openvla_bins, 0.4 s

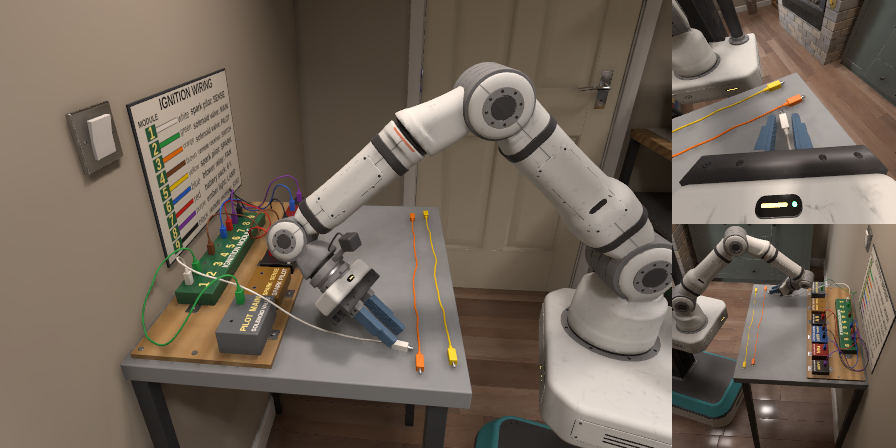R 90 174 687, 73 67 -13, -50 40 -77, 22. Base. Camera 1350, -4 -89 -46

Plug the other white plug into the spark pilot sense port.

132 141 132 128 128 128 50 128 128 128
